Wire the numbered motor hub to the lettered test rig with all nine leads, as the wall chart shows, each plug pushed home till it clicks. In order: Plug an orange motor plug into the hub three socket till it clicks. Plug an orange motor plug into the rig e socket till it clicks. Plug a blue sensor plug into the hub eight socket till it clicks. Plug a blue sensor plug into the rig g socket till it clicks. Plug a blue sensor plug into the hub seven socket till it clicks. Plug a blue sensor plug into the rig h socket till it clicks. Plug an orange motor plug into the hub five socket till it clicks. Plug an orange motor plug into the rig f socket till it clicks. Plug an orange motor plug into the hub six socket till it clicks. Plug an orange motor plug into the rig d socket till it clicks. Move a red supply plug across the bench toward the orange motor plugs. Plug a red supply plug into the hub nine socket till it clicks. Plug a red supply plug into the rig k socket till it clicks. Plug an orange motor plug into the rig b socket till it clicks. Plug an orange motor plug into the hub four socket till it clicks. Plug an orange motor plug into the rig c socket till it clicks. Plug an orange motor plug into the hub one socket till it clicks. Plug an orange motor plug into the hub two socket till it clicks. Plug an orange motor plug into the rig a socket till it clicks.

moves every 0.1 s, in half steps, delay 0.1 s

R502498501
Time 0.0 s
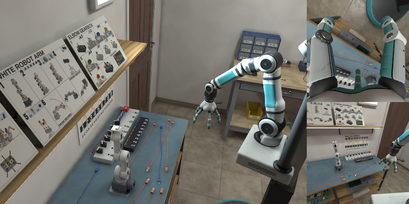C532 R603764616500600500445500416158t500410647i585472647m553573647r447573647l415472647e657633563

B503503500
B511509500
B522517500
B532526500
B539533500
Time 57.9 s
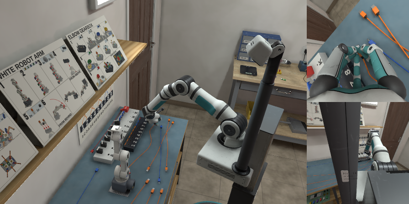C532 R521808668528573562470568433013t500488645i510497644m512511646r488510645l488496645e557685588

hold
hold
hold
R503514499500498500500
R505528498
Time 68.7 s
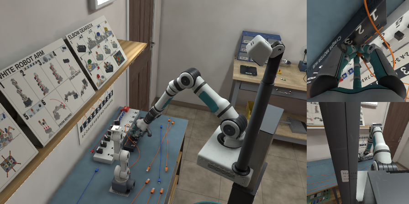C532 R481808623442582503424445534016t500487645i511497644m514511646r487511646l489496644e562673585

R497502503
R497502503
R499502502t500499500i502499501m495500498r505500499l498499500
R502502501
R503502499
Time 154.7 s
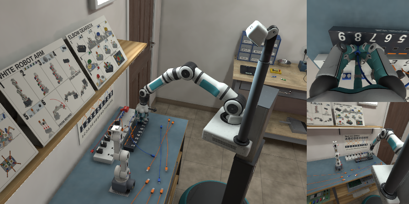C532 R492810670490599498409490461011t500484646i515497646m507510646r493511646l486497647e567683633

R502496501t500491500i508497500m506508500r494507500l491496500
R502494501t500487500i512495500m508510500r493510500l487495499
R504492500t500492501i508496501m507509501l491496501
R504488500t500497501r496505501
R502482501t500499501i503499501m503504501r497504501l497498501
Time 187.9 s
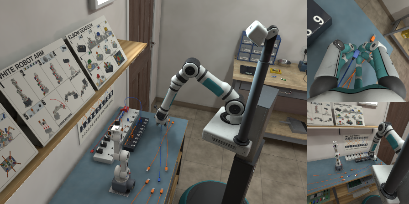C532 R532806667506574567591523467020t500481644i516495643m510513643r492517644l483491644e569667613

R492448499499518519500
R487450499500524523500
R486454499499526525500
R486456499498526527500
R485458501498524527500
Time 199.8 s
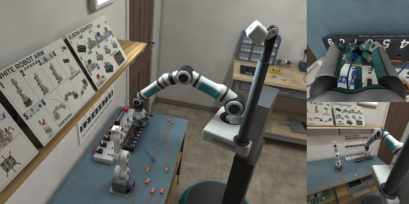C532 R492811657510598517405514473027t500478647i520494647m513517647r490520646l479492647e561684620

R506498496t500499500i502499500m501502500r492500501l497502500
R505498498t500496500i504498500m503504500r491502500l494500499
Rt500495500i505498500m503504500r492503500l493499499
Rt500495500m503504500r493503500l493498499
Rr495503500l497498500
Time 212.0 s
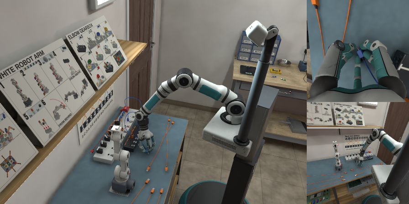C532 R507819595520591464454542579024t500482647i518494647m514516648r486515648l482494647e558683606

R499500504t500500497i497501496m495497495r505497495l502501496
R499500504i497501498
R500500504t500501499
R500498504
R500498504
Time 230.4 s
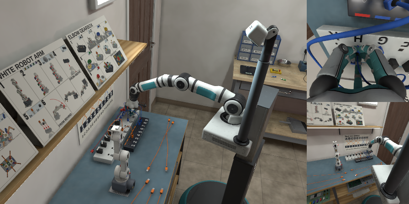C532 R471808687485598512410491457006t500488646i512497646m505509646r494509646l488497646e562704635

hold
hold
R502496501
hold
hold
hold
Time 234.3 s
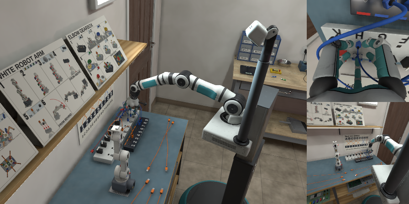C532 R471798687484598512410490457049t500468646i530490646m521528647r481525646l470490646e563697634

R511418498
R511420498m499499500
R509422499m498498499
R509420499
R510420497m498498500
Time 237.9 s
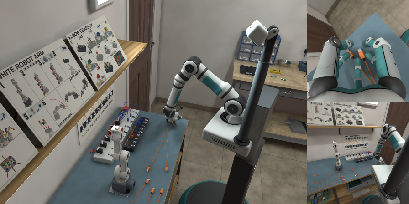C532 R558816684527573563471568433046t500469647i529491647m518525647r482525647l471491647e570675629

R501518498500502500500t500506500i494502500m497495500r503496500l505502500
R501510498t500509500i491503500m495492500r505493500l509503500
R501506498t500511500i489503500m493491500r507492500l511503500
R503506497t500511500i489504500m493491500r508491500l512504500
R503504497t500506499i494502499m499500499r501501499l506502499
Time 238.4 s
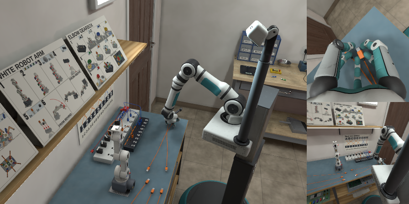C532 R557820684528573562470568433027t500479647i520493647m514517648r485517647l480493647e569677629

R503502497t500504499m498499498r503501499l504501499
R501502498t500504498i494502497m493494496r507495497l506502497
R500504496t500506498i492503496m491491496r509493497l508502496
Rt500505498l507502496
R501502498
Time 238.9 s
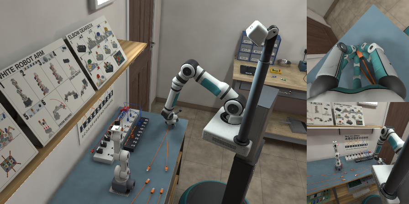C532 R557821683528573562470568433015t500488645i511497644m513511646r486510646l489496644e568678629

R501502498i496501498m492495496r509497497
R501502496l503501499
hold
R503498499t500502499m491496496
R503488499
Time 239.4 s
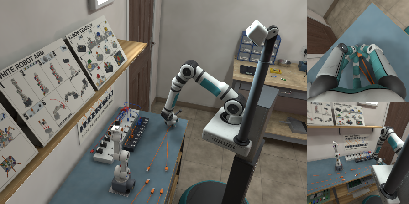C532 R557821682528573562470568433013t500488645i510497644m513510646r486508646l490496644e568678629

R502474501l503502498
R502460501
R504456501
R504462501
R502472501
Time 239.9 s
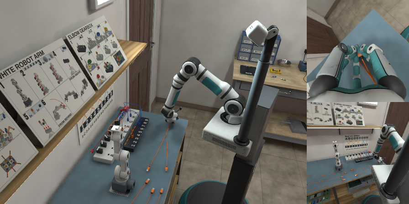C532 R557812682528573562470568433014t500488645i510497644m513510646r487509646l490497644e571671627

R502484501t500500501i500500501m493498498r507500498l500501500
Rt500500501
Rt500501500
R502498501t500499501i503499502m495500500r505500500l497499502
Rm494500499
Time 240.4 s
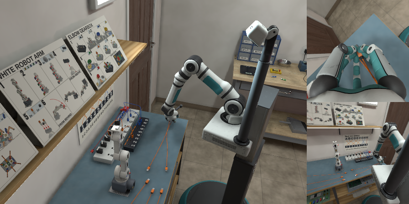C532 R557810682528573562470568433015t500488646i511497645m513511647r487510647l490497645e572669626

Rm493500499r506500500
Rm492499498r508500499
Rm491499498r509499498
R502498501m490498497r510499497
R500484500m489498496r511499496
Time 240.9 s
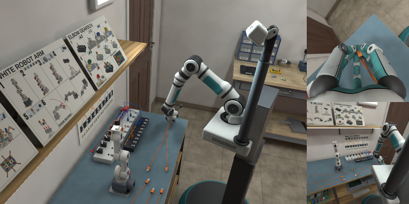C532 R557810682528573562470568433017t500486647i513496647m513513649r486512649l487496646e572669626

R497466497499504504500m488498496
R486450486498512510500m487498495r512499496
R475446477496518516500m487498495r513499496
R467448470494524521500m486497494r514499495
R462454466493526523500m485497494
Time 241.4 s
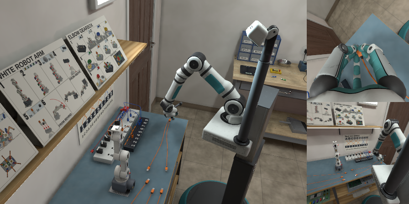C532 R552800678528577558458564436016t500486647i513496647m513512648r487511648l487496646e578660621

R458460464491528522500r515499494
R456464464491528524500m484497494r516499494
R455468461491528524500m483497493r517498494
R453468460491526522500r518498494
R454470459489526522500m482497493
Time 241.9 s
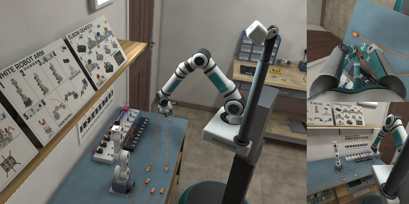C532 R540790667523586545429547447016t500486647i513496647m512512648r487511647l487496646e582653615

R451472460489528524500m481497492r519498493
R453474460489528524500r520498493
R451474460489526524500m480496492r521498493
R449476459489526524500m479496491r522498492
R449478461489528524500
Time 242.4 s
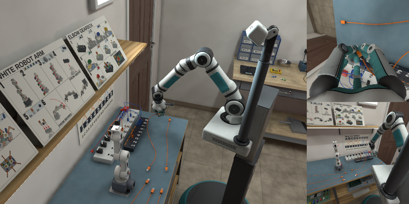C532 R524783654512594531409523466016t500486647i513496647m512512648r487511648l487496646e584650611

R451480462487528523500m478496490r523498491
R450480463487526523500m477496490r524498491
R447482465489526524500r524498490
R447486466487526523500m476496489r525498490
R447492471487526523500m475495488r526498489
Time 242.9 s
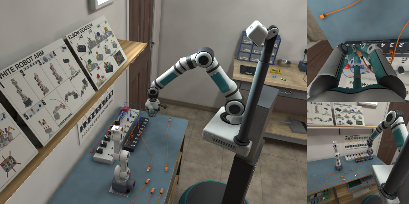C532 R510779644499598520401502487016t500486647i513496647m512512648r487512648l487496646e584650609

R447498475487526523500
R447506482487526523500m474495487r527497488
R446518490485526522500m473495487r528497488
R446542501486524520500
R451566511488524519500m472495487r529497487
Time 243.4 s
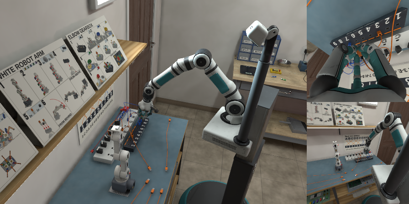C532 R492783639482598509403481516016t500486647i513496647m512512648r488512648l487496646e578655611

R463578512492518514500m471495486
R480578507495510509500r530497486
R494564504498504506500m470494485r531497486
R501546503r531497485
R504522501m469494484r532497485
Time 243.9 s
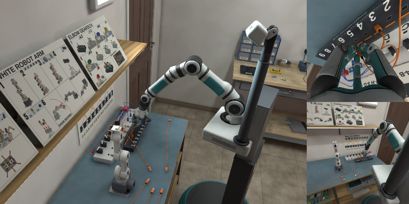C532 R486802641476597507407475526016t500486647i513496647m512512648r488512648l487496646e569667615

R504506501499500502500r532497484
Rm468494483r533497484
Rm467494483
R502498501r534497483
Rm466493482
R502500501r535497482
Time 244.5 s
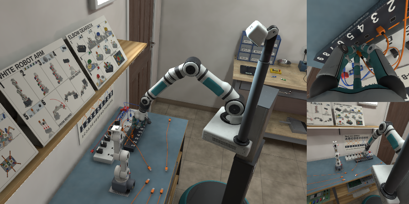C532 R486803641475597507407474526015t500486647i513496647m512512648r488511647l487496646e569668615

R503508499m465493481r536497482
R501514498
R501514498500502500500m464493480r537497481
R500510500
R499506502m463493479r538496480
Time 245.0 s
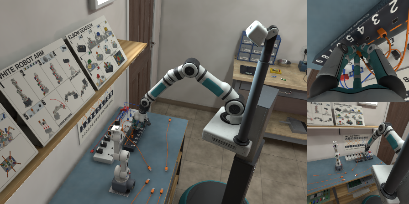C532 R486806641475597507407474527015t500486647i513496647m512512648r488511647l487496646e567670615

R499504504
R499502504m462493478
R500502504
R500502504m461493477r538495479
R499502504m461492477
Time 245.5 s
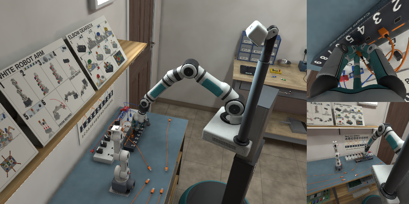C532 R485808642475597507407474527015t500486647i513496647m512511647r488511647l487496646e566672616

R499502504
R499502502r538494479
R500502500m461492476
R500504500r538494478
R501502498
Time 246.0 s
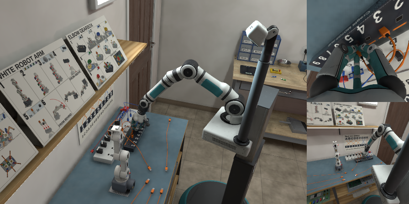C532 R484809642475597507407474527014t500486647i513496647m512511647r488510647l487496646e565673616

R503500499m461491476
R504500500r539494478
R506500500m461491476r539493478
R511498500500500496500m461491475
R511496498498500493500
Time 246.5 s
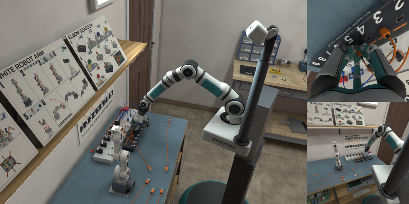C532 R484809642476597507407475527014t500486647i513496647m512511647r488510647l487495646e565673616

R511496498497500490500r539493477
R511496498496500488500m461490475
R511498498496500488500r539492476
R513500499498498489500m461490474
R513502499498492489500
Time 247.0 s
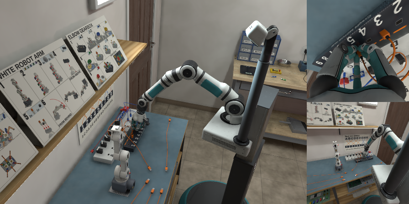C532 R486808641485599505405485526014t500486647i513496647m512511647r488510647l487495646e565674616

R511504498495488490500m460489474r539491476
R511508500495492490500
R511508498497498490500m460489473
R510508497500510494500
R510506497501518498500r540491476
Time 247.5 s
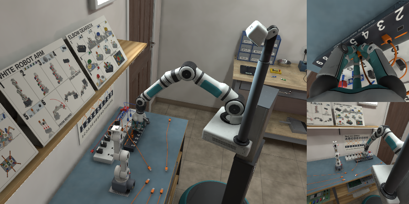C532 R487809641491600503404490527014t500486647i513496647m511510647r488510647l487495647e564676616

R510506495499518497500m460489473
R510504497499512497500r540491475
R506504500499496497500
R506504502499488497500
hold
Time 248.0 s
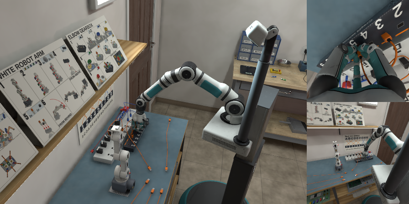C532 R487809641491600503405491528013t500486647i513495647m511510647r488510647l487495647e564676616

Rr540490474
Rm460489472
hold
R502498501500500500500
hold
hold
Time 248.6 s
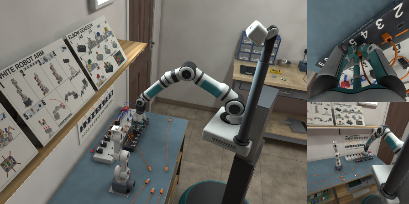C532 R487809641491600503404490528013t500486647i513495647m512509647r488509647l487495647e564676616

hold
R502498501500500500500
Rr540490473
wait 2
R504498500t500499500i501500500m461490473r539491474l499500500
R507500498t500496500i504499500m463493474r537494475l496500500
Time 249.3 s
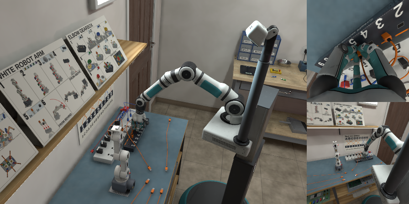C532 R487809641491600503404490528013t500486647i513495647m512509647r488509647l487495647e564676616

R509502499499498497500
R509502499m463494474r536495475l497500500
Rm463494475r536495476
Rm464495476r536495477
Rt500499500m464496477r536496478l499500500
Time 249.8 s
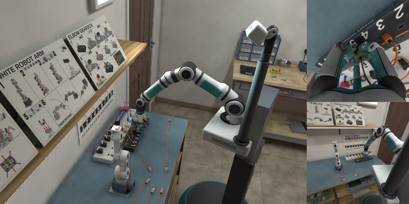C532 R487809641491600502404491527017t500482647i517494647m512510645r487510645l483494646e564676616

R509498499t500497499i502500499m465498478r535498479l497499500
R511498498t500499499i501500499m465497478l499500500
R511498498t500496500i504499500m466500480r534501481l496499500
R511498498t500498500i502499500l498499500
R511500498t500495500i505498500m468501481r532502482l495498500
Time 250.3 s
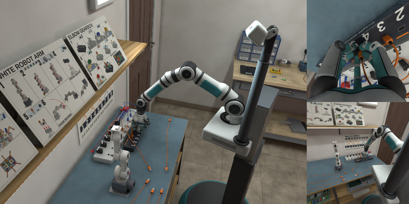C532 R489810640491600502404491527024t500479646i520493646m512516645r487515645l480494646e564675616

R509500499t500498500i502500500m467498481r533499482l498499500
R509498499t500496500i505499500m469500482r531501483l495499500
Rt500495500i506498500m471501484r529503484l495498500
R492496503500502500500i505498500m471501484r529502484
R476492508m472500485r528501485
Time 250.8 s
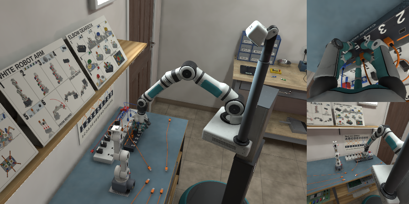C532 R489810640492600502404492528035t500472646i526491646m513521643r487521643l474491646e564676616

R466488510m472500487r528501487
R461486513t500501500i499500500m485505496r515506496l501501500
R473490509t500504500i496502500m500505502r500506502l504502500
Rm504505503r496506503
Rt500503501i496502500m505505503r495505503l504501500
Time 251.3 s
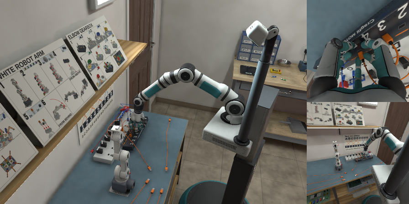C532 R483808642492600502404492528036t500475646i524492646m513522644r486523644l476492646e562679617

Rt500504500i496501500m505503502r495503502l504501500
Rt500504500i496501500l504501500
R502496501t500505500i496501500r498501501l504502500
Rt500504500i495501500l505502500
Rt500504500i495501500l505502500
